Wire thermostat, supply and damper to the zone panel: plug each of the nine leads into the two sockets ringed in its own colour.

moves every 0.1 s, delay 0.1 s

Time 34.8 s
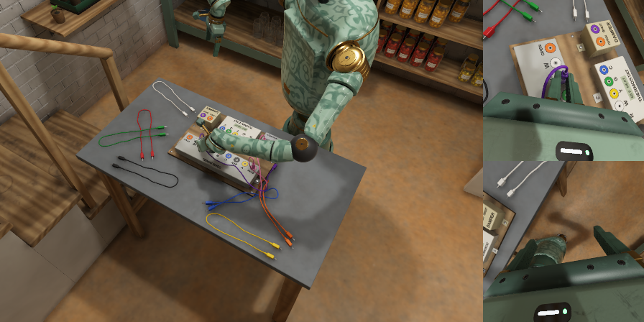C555 R469754580480598494467500594110e504695652 L466782470467573560587498550011e554728419

L500513500
L501518500
L501515500
L501510501
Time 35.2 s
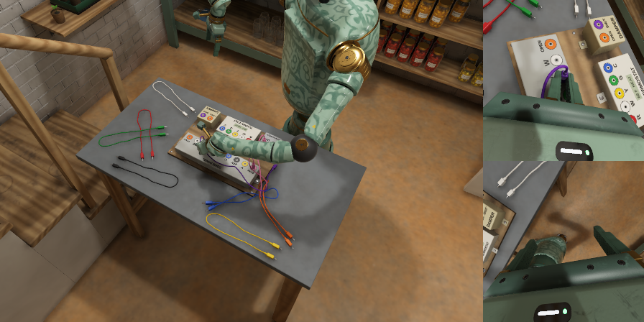C555 R470754580480598493467500594110e504695652 L466785470466571561587499550011e554730421

L501504500
L501499500
L501498501
hold
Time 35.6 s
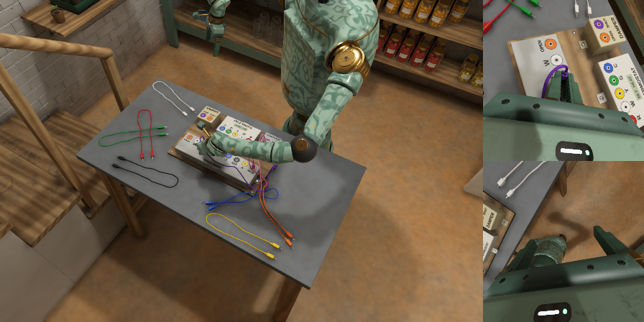C555 R469754580480598494467500594110e504695652 L466785470466572560587499550011e554730420

hold
hold
L501498500501501500510
L501498500501500500509
L501498500500500500500
